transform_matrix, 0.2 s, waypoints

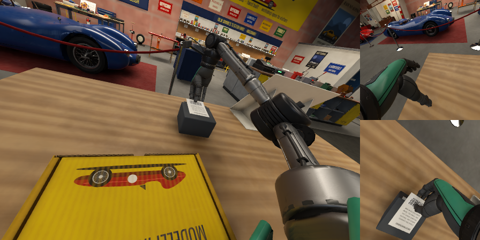R 584 -460 863, -54 35 -77, 65 -41 -64, 16, tips 15 30 124, 21 61 125, 4 61 125, -13 60 122, -28 62 110. L 638 114 1031, 16 -35 -92, -98 -17 -10, 96, tips 15 10 124, 21 -104 125, 4 -104 125, -12 -105 122, -28 -101 104. Base. Head -40 14. Camera 263 -60 1072, 57 -62 -54, -58 -76 27
right matrix: 0.539 0.645 -0.542 0.584 0.842 -0.413 0.346 -0.460 0.000 -0.643 -0.766 0.863; gripper: 0.016; thumb: 0.015 0.030 0.124; index: 0.021 0.061 0.125; middle: 0.004 0.061 0.125; ring: -0.013 0.060 0.122; little: -0.028 0.062 0.110
left matrix: 0.126 -0.979 0.160 0.638 -0.922 -0.175 -0.346 0.114 0.367 -0.104 -0.925 1.031; gripper: 0.096; thumb: 0.015 0.010 0.124; index: 0.021 -0.104 0.125; middle: 0.004 -0.104 0.125; ring: -0.012 -0.105 0.122; little: -0.028 -0.101 0.104
base: 0.000 0.000 0.000
head: -0.701 0.251

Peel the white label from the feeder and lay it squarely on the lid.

right matrix: 0.540 0.647 -0.538 0.584 0.841 -0.415 0.346 -0.460 0.001 -0.639 -0.769 0.863; gripper: 0.003; thumb: 0.015 0.036 0.124; index: 0.021 0.052 0.126; middle: 0.004 0.053 0.125; ring: -0.013 0.051 0.122; little: -0.028 0.052 0.110
left matrix: 0.116 -0.981 0.159 0.639 -0.925 -0.165 -0.343 0.113 0.363 -0.107 -0.926 1.031; gripper: 0.095; middle: 0.004 -0.105 0.125; ring: -0.013 -0.105 0.122; little: -0.028 -0.102 0.103
